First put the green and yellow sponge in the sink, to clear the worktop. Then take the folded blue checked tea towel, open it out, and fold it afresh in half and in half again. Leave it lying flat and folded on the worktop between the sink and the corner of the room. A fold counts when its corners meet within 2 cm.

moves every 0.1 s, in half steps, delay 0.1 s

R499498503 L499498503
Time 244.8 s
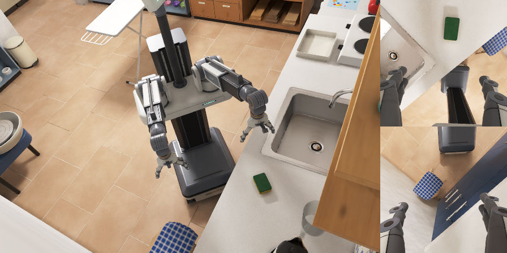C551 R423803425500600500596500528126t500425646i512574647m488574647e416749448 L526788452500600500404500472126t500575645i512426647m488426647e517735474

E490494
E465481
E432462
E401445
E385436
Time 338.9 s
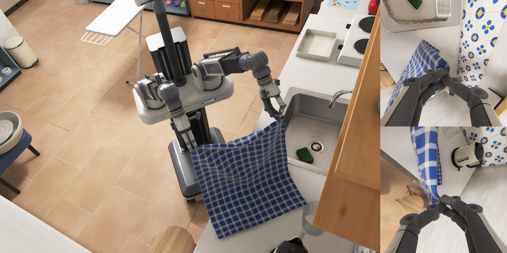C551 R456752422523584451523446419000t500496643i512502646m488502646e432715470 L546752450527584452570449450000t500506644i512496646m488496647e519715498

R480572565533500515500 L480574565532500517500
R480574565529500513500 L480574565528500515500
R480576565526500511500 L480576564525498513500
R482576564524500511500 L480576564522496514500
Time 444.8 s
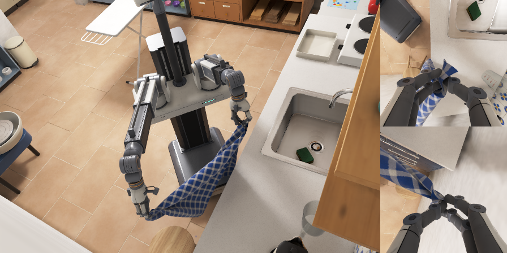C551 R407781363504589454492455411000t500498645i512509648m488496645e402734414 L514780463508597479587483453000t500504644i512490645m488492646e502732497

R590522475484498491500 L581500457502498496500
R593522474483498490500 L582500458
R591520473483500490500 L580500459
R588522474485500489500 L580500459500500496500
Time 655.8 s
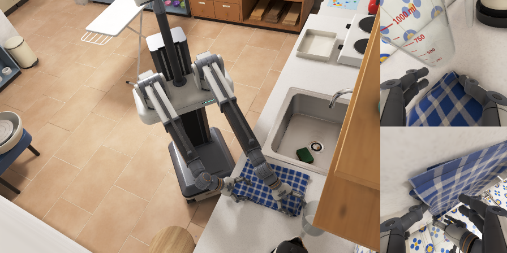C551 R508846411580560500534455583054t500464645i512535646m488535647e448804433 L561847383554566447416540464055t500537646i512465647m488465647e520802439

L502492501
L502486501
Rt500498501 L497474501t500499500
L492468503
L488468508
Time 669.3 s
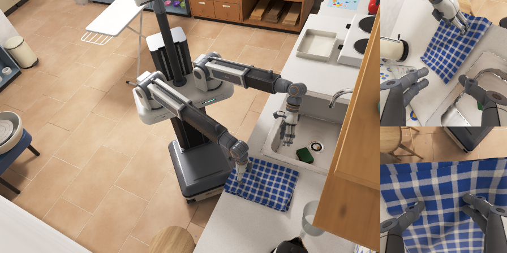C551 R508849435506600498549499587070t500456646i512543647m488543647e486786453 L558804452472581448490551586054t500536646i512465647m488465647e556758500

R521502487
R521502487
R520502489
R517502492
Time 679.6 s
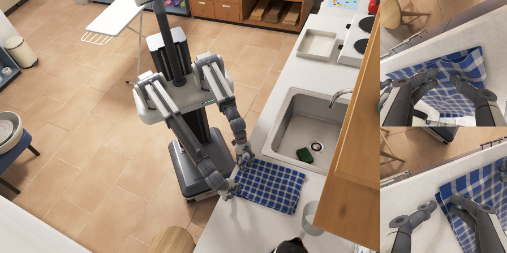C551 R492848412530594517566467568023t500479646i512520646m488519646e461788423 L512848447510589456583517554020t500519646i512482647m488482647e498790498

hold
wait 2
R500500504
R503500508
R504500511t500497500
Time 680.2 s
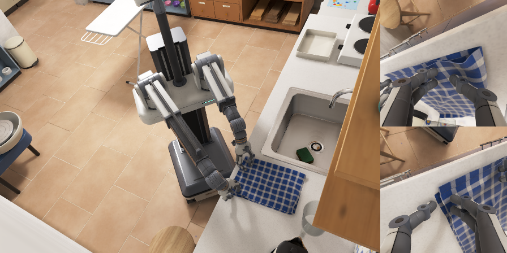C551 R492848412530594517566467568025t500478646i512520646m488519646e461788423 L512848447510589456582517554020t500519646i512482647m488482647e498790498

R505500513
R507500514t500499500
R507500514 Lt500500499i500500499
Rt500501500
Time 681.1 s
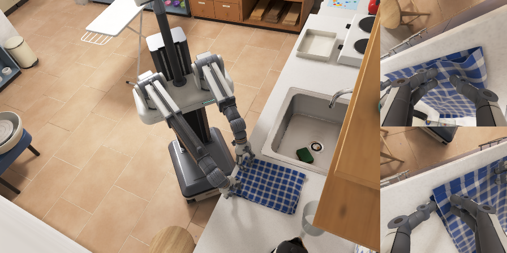C551 R494848415529594517566467568025t500478645i512520646m488519646e462788426 L512849447510589456582517554020t500519645i512482646m488482647e498790498

Rt500501500 Lt500495498i500504499m500506498
Lt500492497i500506498m500509497
R499498502 Lt500495498i500504499m500505498
R502498505 Lt500499500i500502500m500502500
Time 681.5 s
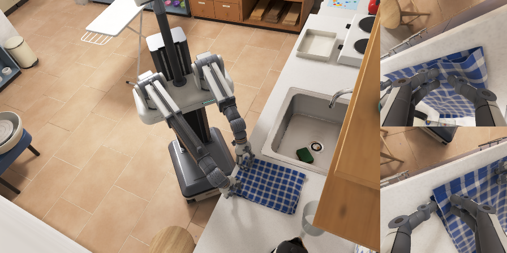C551 R494848415530594517566467568024t500479645i512520646m488519646e462788426 L512849447510589456582517554010t500514643i512485645m488488645e498790498

R505498509 Lt500502501i500500501m500499501
R506500511 Lt500503502i500499501m500498501
R505500513
R505500513 Lm500499501
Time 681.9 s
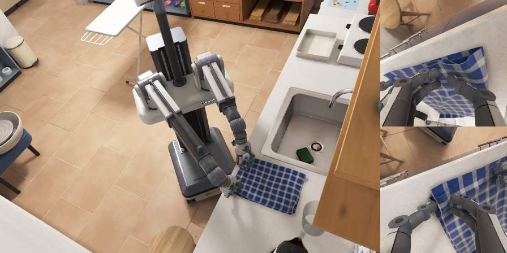C551 R495848416530594517566467568023t500479645i512520646m488519646e463788427 L512849447510589456582517554011t500515644i512485646m488488645e498790498

R506500511 Li500499501
R503498508 Lm500499501
hold
hold
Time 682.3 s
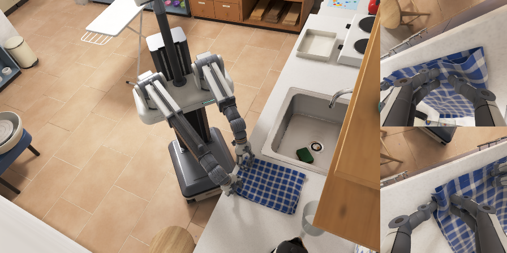C551 R495848418529594517566467568023t500479645i512520646m488519646e464788429 L512849447510589456582517554013t500516645i512485646m488487646e498790498

hold
R496498498
R496498494
R493498490t500499501
R492496488
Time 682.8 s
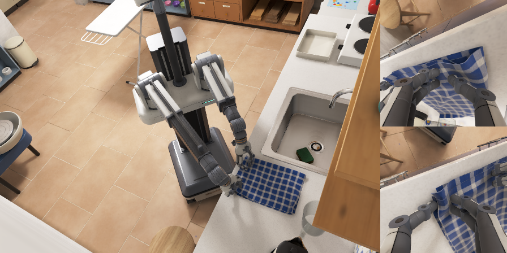C551 R495848417530594517566467568023t500480645i512520646m488519646e463788428 L512848447510589456582517554013t500516645i512485646m488487646e498790498

R489496486
R489498484
R490498487
R493498490
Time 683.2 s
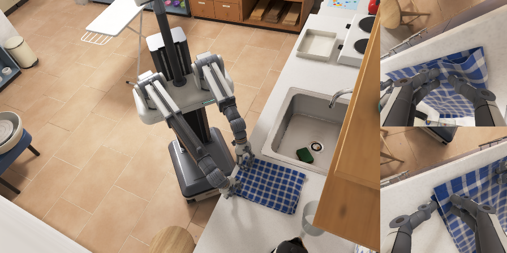C551 R493848414530594517566467568023t500480646i512520646m488519646e462788425 L512848447510589456583517554013t500516645i512485646m488487646e498790498

R496498494t500498500
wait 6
R499500502
hold
hold
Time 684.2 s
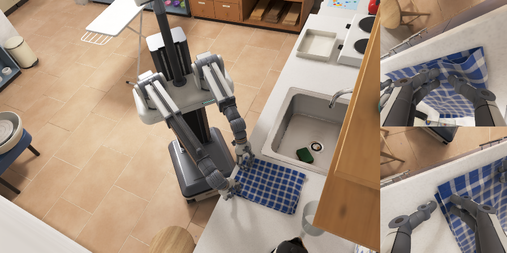C551 R493848412530594517566467568023t500479645i512520646m488519646e462788424 L512848447510589456583517554013t500516645i512485646m488487646e498790498

R497500501505502494500t500503500i500496500m500496500
R495500498510502487500t500504500i500495500m500495500
R493502497514504484500t500505500
R493500497512504483500t500504500i500496500m500496500
R495500498511504485500t500506498i500495498m500495498
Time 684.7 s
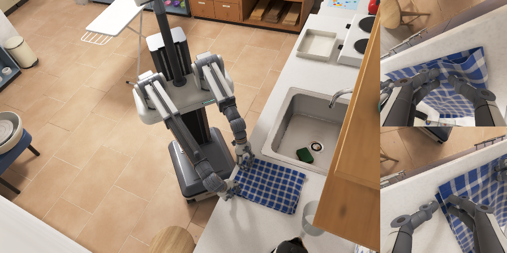C551 R492848412537590522564457564014t500484645i512515647m488515647e456791420 L512849447510589456583517554013t500516645i512485646m488487646e498790498

R495498498508502488500t500515493i500487495m500487495
Rt500522489i500482492m500482492
R499496502501500498500t500516492i500487495m500487495
Rt500490506i500508504m500508504
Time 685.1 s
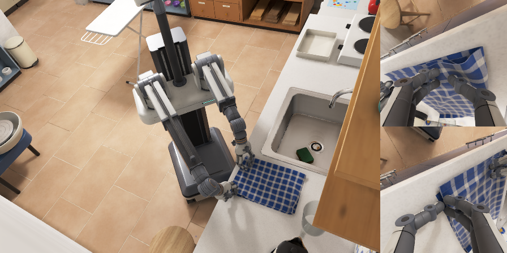C551 R491848411544586526562450561000t500496640i512505643m488505643e453793418 L512849447510589456582517554013t500516645i512485646m488487646e498790498

Rt500488506
hold
R499500502
hold
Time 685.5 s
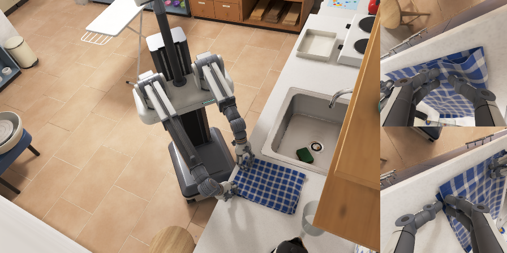C551 R491848411544586526562450561007t500488645i512512646m488512646e453793418 L512849447510589456583517554013t500516645i512485646m488487646e498790498

R500502504
R503502508
R506500511t500498501
R507498514
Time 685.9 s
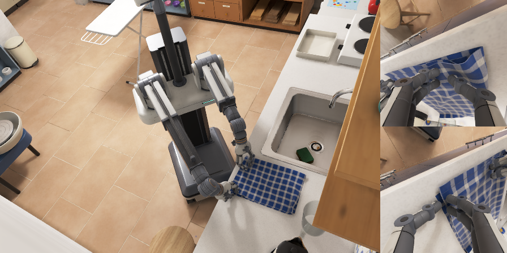C551 R492849412544586526562450561008t500488644i512513647m488513647e454793419 L512848447510589456583517554013t500516645i512485646m488487646e498790498

R507500514t500497502
R506500511
R505500509t500497502
Rt500496502
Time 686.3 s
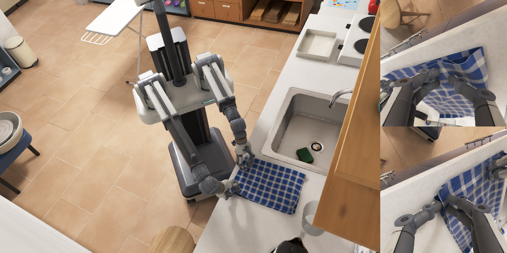C551 R493848414544586526562450561008t500488645i512513647m488513647e454793420 L512848447510589456583517554013t500516645i512485646m488487646e498790498

hold
Rt500496501
hold
Rt500495501
R499500502
R498500499
R497498497
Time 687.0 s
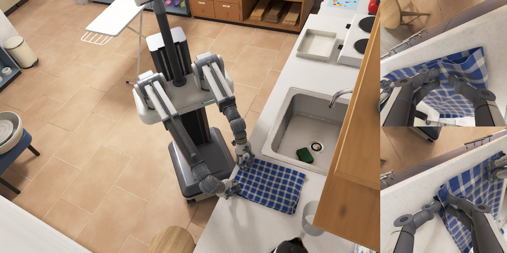C551 R493848414544586526562450561009t500486645i512513647m488513647e455793421 L512849447510589456582517554013t500516645i512485646m488487646e498790498

R493498490
R490496487
R490498487t500496502
R490496487
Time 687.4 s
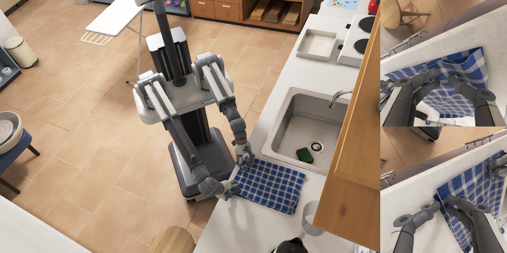C551 R492848412544586526562450561011t500485645i512513647m488513647e454793419 L512849447510589456582517554013t500516645i512485646m488487646e498790498

R491494490
R491490491
R493486497
R495482498t500501499
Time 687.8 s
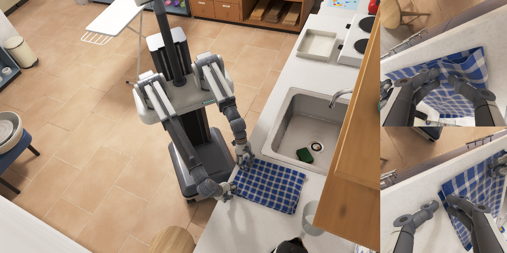C551 R490847410544586526562450561013t500483647i512513647m488513647e453792417 L512849447510589456583517554013t500516645i512485646m488487646e498790498

R497486501t500503499
hold
Rt500502499
hold
hold
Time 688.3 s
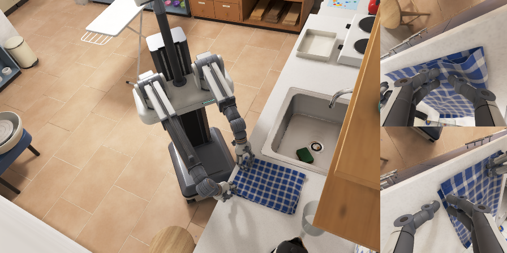C551 R490845410544586526562450561010t500486645i512513647m488513647e452790416 L512849447510589456582517554013t500516645i512485646m488487646e498790498

hold
R498494504499504497500t500492500i500508500m500509500 L499492502t500504501i500496501m500497501
R499490508498510495500t500490500i500510500m500510500 L499486502t500516502i500484502m500484502
R495482522502520495500 L499472502t500528501i500472501m500471501
R493478534509528495500 L499462502499498502500t500529500i500471500m500471500
R494482528506522496500 L499470502498486505500m500477499
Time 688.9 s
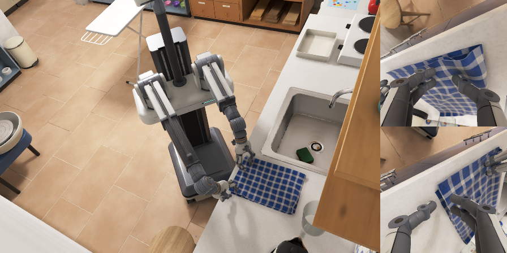C551 R489843412548585522566448554028t500477645i512522647m488522647e448789423 L512845447510589456582517554048t500534647i512468648m488469648e498787498

R496490518 L499484502498472510500m500487498
R498496510 L499494502497466512500i500495499m500494499
R499496508 L499494502497464512500
R499496508 L499494502497464512500
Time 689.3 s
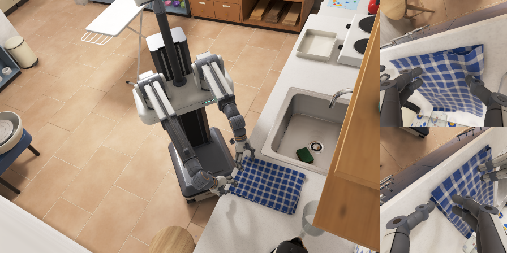C551 R489842415551584520569446548030t500476645i512523647m488523647e447788426 L512842447512589457572522566079t500548646i512453647m488453647e497785498

R499496508 L497494501497464512500
R498498510 L499496502497464512500
R498498510 L499496502495464511500
R498498510 L499494502495464511500
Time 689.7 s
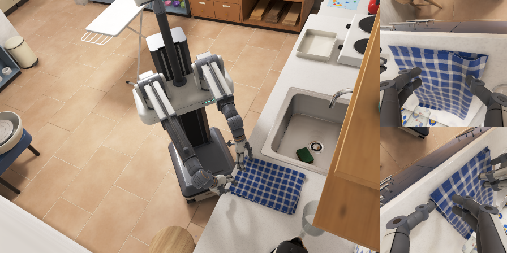C551 R489842417551584520569446548030t500476645i512523647m488523647e446788427 L512842447516590459547530583080t500549646i512452647m488452647e495785497

R500498509 L497494501496464514500
R500498509 L499494502496464514500
R498498510 L499496502497464512500
R498496510 L499496502497464512500
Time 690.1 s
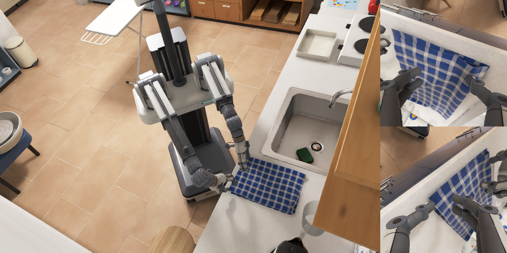C551 R489842418551584520569446549030t500476645i512523647m488523647e446788429 L512841447518590460525535590080t500549646i512452647m488452647e494784496

R498496510 L499494502496464514500
R499498508 L499494502496464514500
R499498508 L499496502497464512500
R498498510 L499496502497464512500
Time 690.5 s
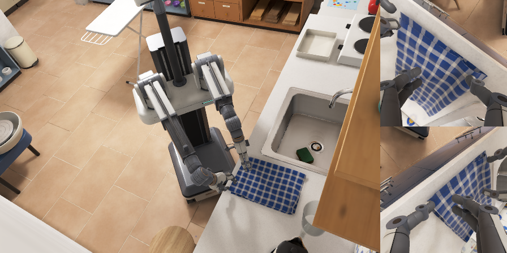C551 R488842420551584520569446549030t500476645i512523647m488523647e446788430 L512840447520591463494538592080t500549646i512452647m488452647e493783494

R498498510 L499496502495466511500
R498498510 L499494502497466512500
R499498508 L499496502497464512500
R498498510 L497496501496464514500
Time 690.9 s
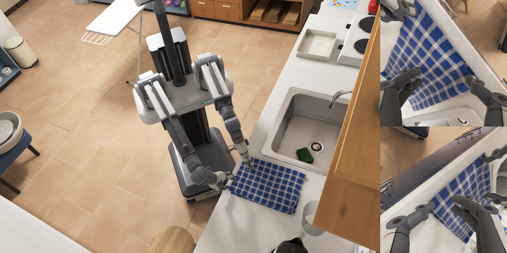C551 R488842422551584520569446549030t500476645i512523647m488523647e446788432 L512840447521592466472539588080t500549646i512452647m488452647e493783493

R498498510 L497496501496464514500
R500496511 L499494502497464512500
R500496509 L499494502497464512500
R499498508 L499496502497464512500
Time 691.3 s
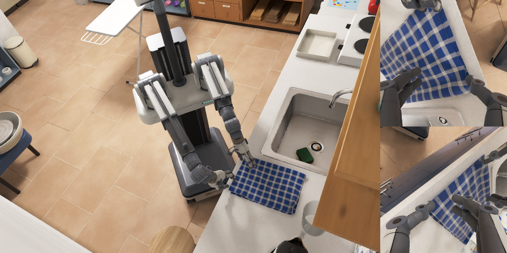C551 R488842423551584520569446548030t500476645i512523647m488523647e446788433 L512840447521593469447537576080t500549646i512452647m488452647e493782491

R498498510 L499498502494464513500
R498498510 L499498502495464511500
R500498509 L499496502497466512500
R500502509 L499498502497468512500
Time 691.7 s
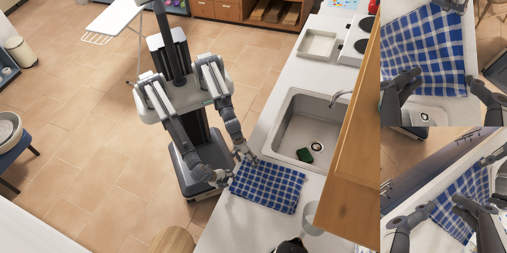C551 R488842425551584520569446549030t500476645i512523647m488523647e445788435 L512840447520594473424533556080t500549646i512452647m488452647e493781489

R501504512 L499502502498474510500
R504510515 L499516502498484505500
R508516517 L498528499499494502500
R506512511 L498524499
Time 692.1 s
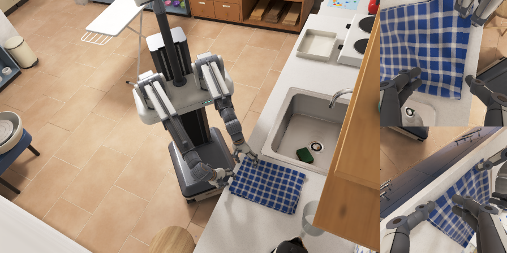C551 R488843427551584521569446548030t500476645i512523647m488523647e446790437 L511841447519595474415529543080t500549646i512452647m488452647e494782488

hold
hold
hold
hold
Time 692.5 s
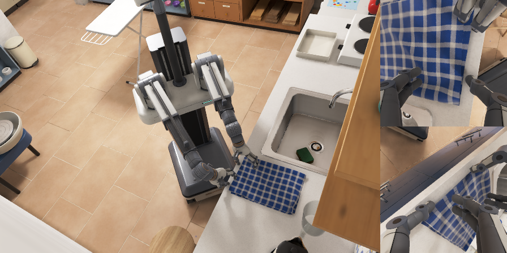C551 R489845428551584521569446548030t500476645i512523647m488523647e446791438 L511845447519595474414529543080t500549646i512452647m488452647e494785488

R500500500
R502502501
R504504500
R507502499
R509500495
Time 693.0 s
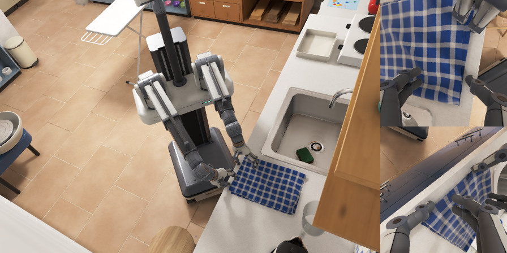C551 R490846428551584521569446549030t500476645i512523647m488523647e447792437 L511844447519595474414529543080t500549646i512452647m488452647e494785488

R509498495
R511498496
R511496496
hold
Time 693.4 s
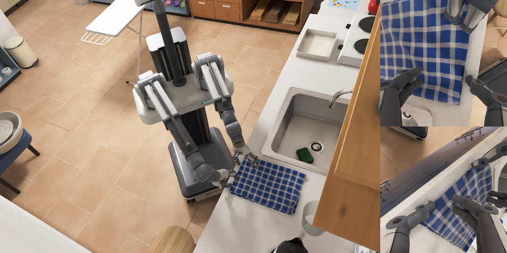C551 R492846426551584521569446548030t500476645i512523647m488523647e449792436 L511844447519595474414529543080t500549646i512452647m488452647e494784488

hold
hold
L499502502
R502496501 L498506504
R504496500 L498508504
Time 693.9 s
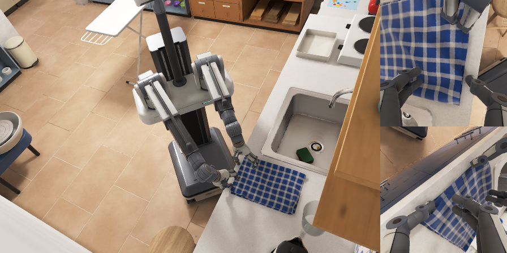C551 R493846426551584521569446549030t500476645i512523647m488523647e449792436 L511845447519595474414529543080t500549646i512452647m488452647e494785488

L497506503
R502498501
hold
Lt500501500
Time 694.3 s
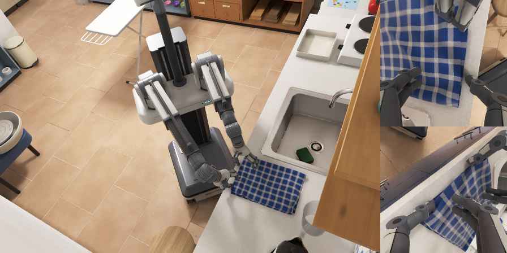C551 R493846426551584520569446549030t500476645i512523647m488523647e450792435 L511846447519595474414529543079t500548646i512452647m488452647e494786488

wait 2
Lt500502500
R499500502
R499502502
R499502502
R499502502
R499502502
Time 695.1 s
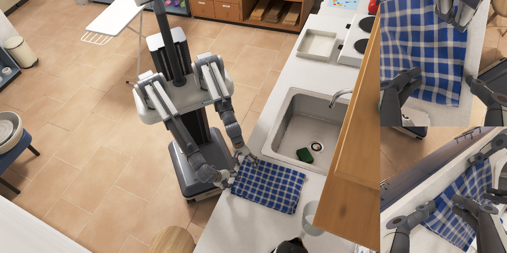C551 R493847426551584520569446549029t500476645i512523647m488523647e450792435 L511846447519595474414529543080t500549646i512452647m488452647e494786488

R499502502 Lt500502500
Rt500498501
hold
Rt500497501
hold
Rt500496502
hold
R499502502t500495502 Lt500503500
R501502503503500499500
hold
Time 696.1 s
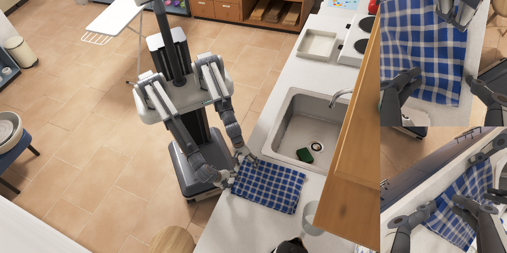C551 R493847426551584520569446549028t500478645i512523647m488523647e450793435 L511846447519595474414529543080t500549646i512452647m488452647e494786488

Rt500494501
R499502502500500500500
Rt500493501 Lt500502499
hold
L502496501
Rt500493502 L503492499t500501500
L506492496t500499501
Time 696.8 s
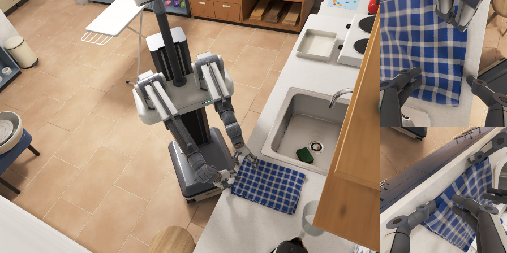C551 R493847426551583521569446548028t500477645i512523647m488523647e450793435 L511846447519595474414529543082t500551645i512452647m488452647e494786488

Rt500492502 L511494496
L511496494
L511496494t500499500
L511498494
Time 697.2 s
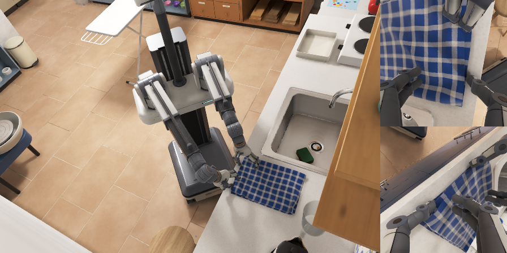C551 R493847426551583521569446548029t500477645i512523647m488523647e450793435 L513846446519595474414529543081t500550646i512452647m488452647e495785487

Rt500492502 L511498496
hold
Rt500491502
L500496500
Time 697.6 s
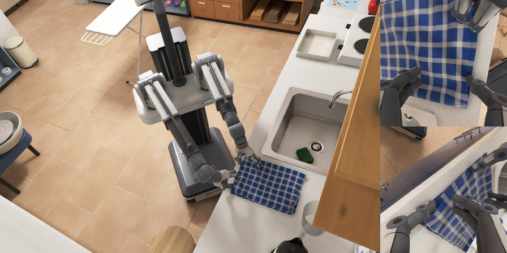C551 R493847426551583521569446548029t500477645i512523647m488523647e450793435 L515845445519595474414529543081t500550646i512452647m488452647e497785486

hold
L500498500
hold
Rt500491502
R500502500
hold
L500500500
R497502501t500491502
hold
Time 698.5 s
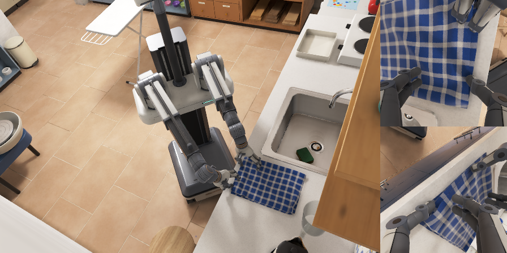C551 R493846426551583521569446548030t500476645i512523647m488523647e450793435 L515846445519595474414529543081t500549646i512452647m488452647e497785485

L497498503
R499502502 L491496505
L486494511499500497500
L487490520500500491500
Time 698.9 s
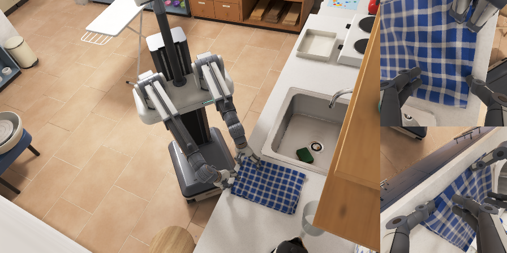C551 R493846426551583521569446548030t500475645i512523647m488523647e450792435 L514845446519595474414529543080t500549645i512452647m488452647e496785486

Rt500492502 L490488526501498483500
L495488531502498475500
L499490532501498472500
L502490529501498472500
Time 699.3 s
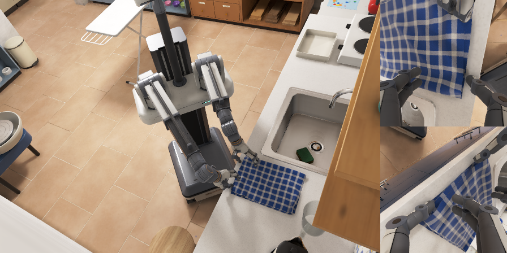C551 R493846426551583521569446548031t500475646i512523647m488523647e450792435 L513844451532591475419540542080t500549645i512452647m488452647e490785490

Rt500493502 L504492526500498476500
R498502499 L504498520
L505504513
Rt500494502
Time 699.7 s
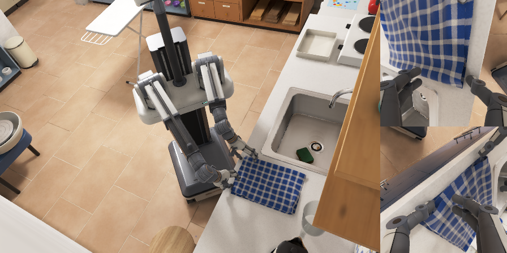C551 R493846426551583521569446548031t500475646i512523647m488523647e450792435 L514843456544586475424550542080t500549645i512452647m488452647e484787496

R499502502
Rt500494501
L499498502
Rt500495501
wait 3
Rt500496501 L500500500
hold
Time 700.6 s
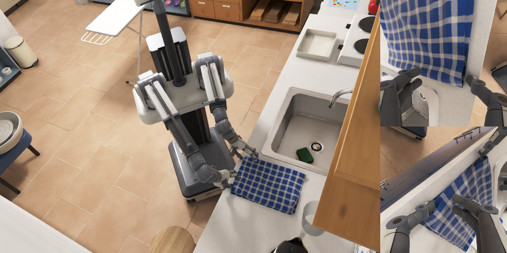C551 R493846426551583521569446548030t500475646i512523647m488523647e450792435 L514843456544587475424550542080t500549645i512452647m488452647e484787496

hold
L499498502
hold
Rt500496501
Rt500497501
hold
Rt500497500
hold
L499500502
hold
R499502502t500497501
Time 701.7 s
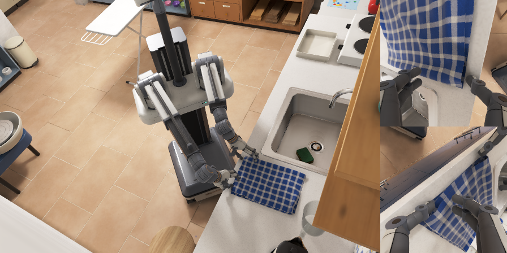C551 R493847426551583521569446548030t500476645i512523647m488523647e450792435 L514844456544587475424550542080t500549645i512452647m488452647e484788496

hold
L499500502
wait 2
R499502502 L502498501
Rt500497502 L504496500
L507494499
L508494497
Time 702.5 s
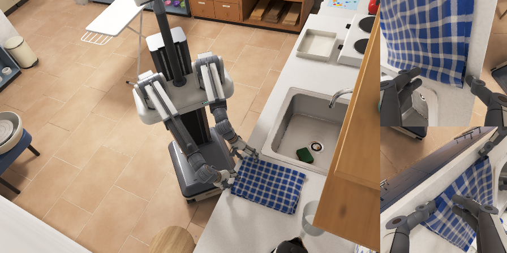C551 R493847426551583521569446548029t500477645i512523647m488523647e450793435 L515844456544587476424550542080t500549645i512452647m488452647e485788496

R501502503 L508494497
L508496497
Rt500495501 L508498497
L511498496
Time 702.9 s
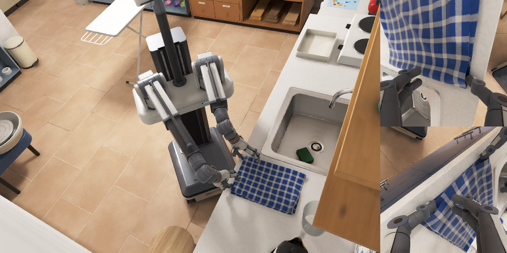C551 R493847426551583521569446548028t500477645i512523647m488523647e450793435 L517843455544587475424550542080t500549645i512452647m488452647e486787495

L508496497
L505496498
hold
Rt500495501
